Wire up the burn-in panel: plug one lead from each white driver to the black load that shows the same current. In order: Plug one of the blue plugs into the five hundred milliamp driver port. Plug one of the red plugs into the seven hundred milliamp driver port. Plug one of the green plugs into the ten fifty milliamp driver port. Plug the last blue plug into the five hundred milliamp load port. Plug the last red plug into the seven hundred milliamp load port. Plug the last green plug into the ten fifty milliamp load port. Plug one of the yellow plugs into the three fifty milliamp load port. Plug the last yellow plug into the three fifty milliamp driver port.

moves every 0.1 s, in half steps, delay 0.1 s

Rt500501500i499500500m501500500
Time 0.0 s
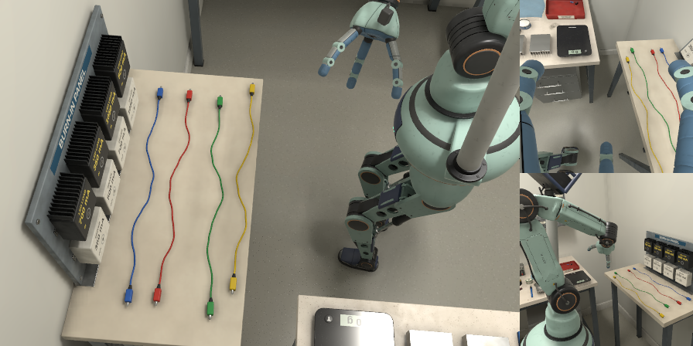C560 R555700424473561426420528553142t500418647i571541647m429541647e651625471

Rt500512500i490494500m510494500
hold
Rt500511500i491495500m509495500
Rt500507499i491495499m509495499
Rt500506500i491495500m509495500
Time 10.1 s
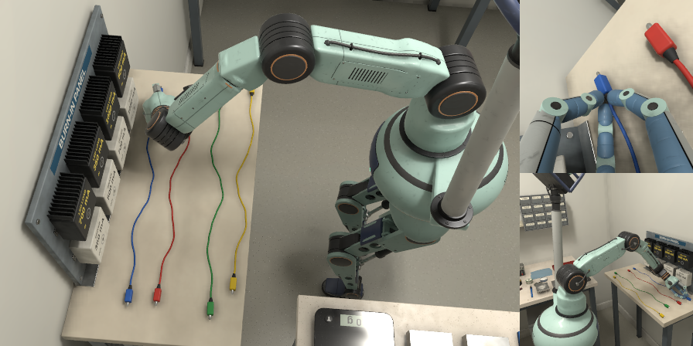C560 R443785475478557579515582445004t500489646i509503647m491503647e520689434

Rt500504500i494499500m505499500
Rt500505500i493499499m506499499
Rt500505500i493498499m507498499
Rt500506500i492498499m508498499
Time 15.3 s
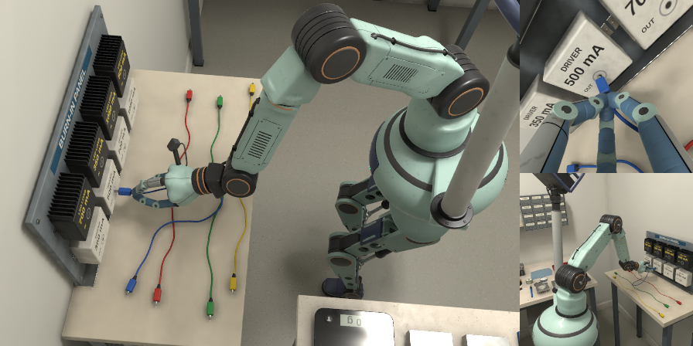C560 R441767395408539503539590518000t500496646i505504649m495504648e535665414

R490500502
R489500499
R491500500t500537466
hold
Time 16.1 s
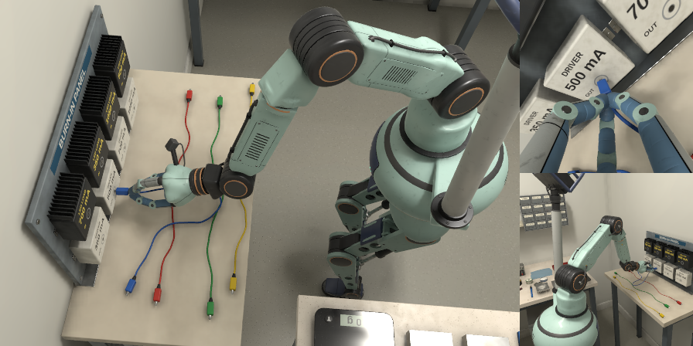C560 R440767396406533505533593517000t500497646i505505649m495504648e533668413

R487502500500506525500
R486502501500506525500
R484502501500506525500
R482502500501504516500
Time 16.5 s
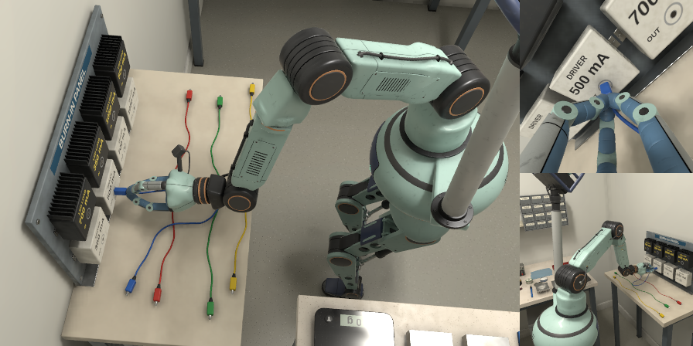C560 R439767396402516509518597516000t500497646i504505648m495504648e530677409

R475500500
R469496504
R464496504
hold
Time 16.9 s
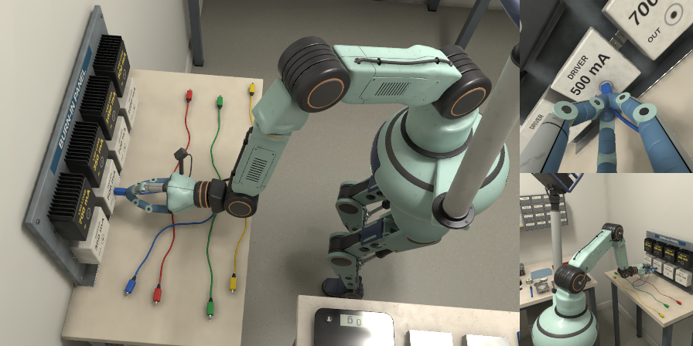C560 R439767395402515510516597516000t500497645i504505648m495504648e529678409

hold
R464498504
Rt500535468i456472442m545473442
R478498502t500532475i459474453m542475453
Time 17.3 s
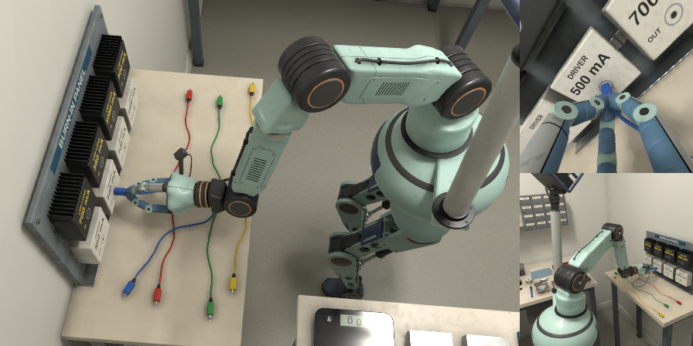C560 R439767395402515510516597516000t500497645i504505648m495504648e529678409

R495498502t500527480i463476463m538477463
R502498501t500522486i468479472m532480472
R502498501t500518489i473482478m528483478
R500498500t500513491i479486483m522487483
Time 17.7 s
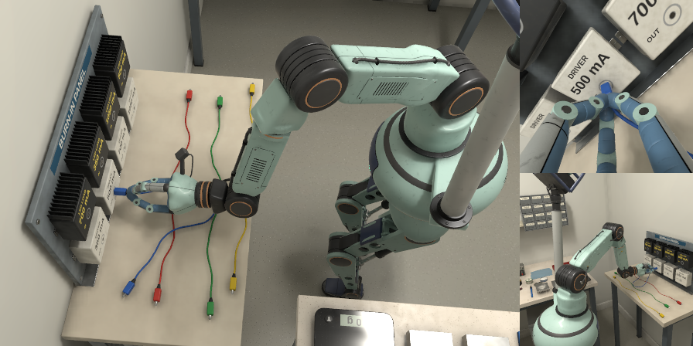C560 R439767395401514510515597516000t500496647i505504649m494504649e529678409

R499498502t500500496i495495492m506496492
Rt500488499i509503497m492504497
Rt500486500i512505498m489506498
Ri513506500m489507500
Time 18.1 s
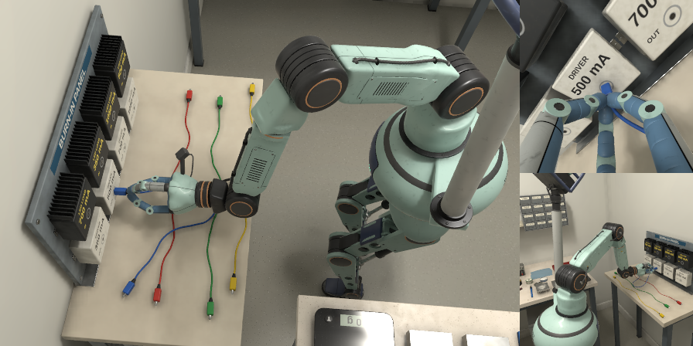C560 R439767396401514510515598516009t500487645i510506646m489506646e530678409

Rt500494501
Ri503502501m498502501
Ri499500500
Rm501499500
R503500499
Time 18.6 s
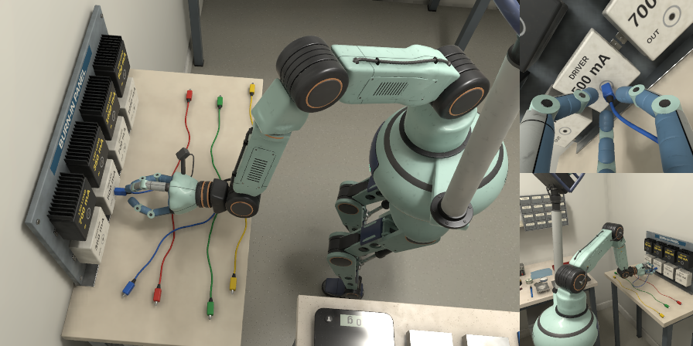C560 R440767396401513510515598516024t500481646i518510647m483510647e530678409

hold
hold
hold
R509488500505504498500
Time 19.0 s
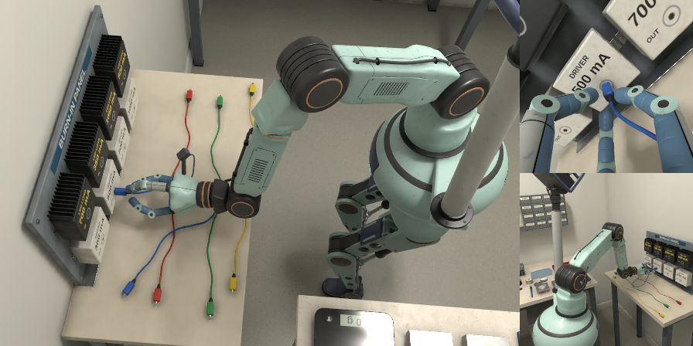C560 R440767395401513510515598516023t500481646i517510646m483510647e530678408

R518478500511506497500
R525470504518510491500
R528468511525516486500
R528472519529518484500
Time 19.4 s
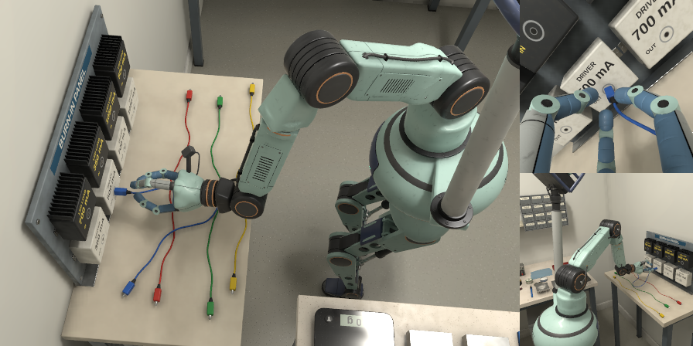C560 R445761397403517519522594527023t500481646i517510646m483510647e534670407

R526480527530518482500
R524486535528518481500
R521492541526518480500
R517498545527516478500
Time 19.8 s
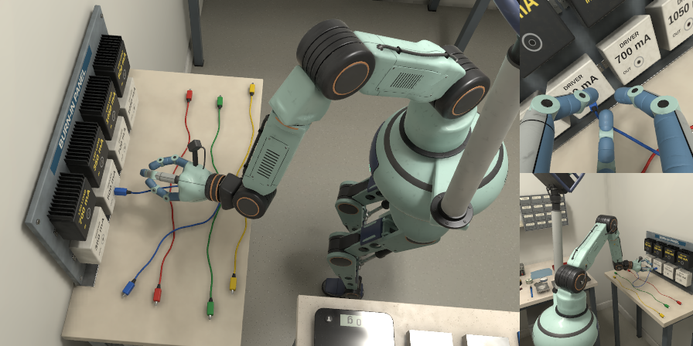C560 R450758405410525536539582542023t500481646i517510646m483510647e538665407

R514502546526516477500
R512504545524516476500
R510506546523514474500
R510508549522514471500
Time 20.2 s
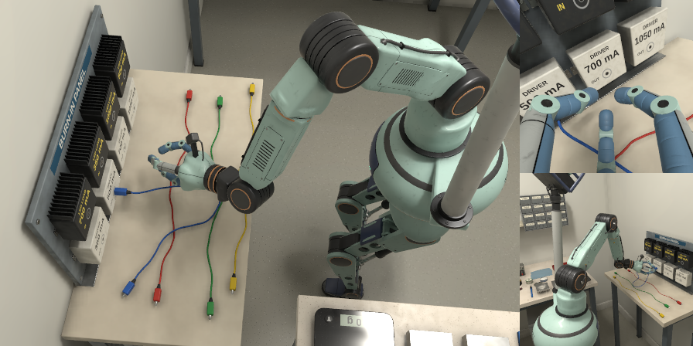C560 R454759416420532551558564551023t500481646i517510646m483510647e539663408

R510508549521512473500
R512508550520512470500
R511508551519512469500
R510508550517512468500
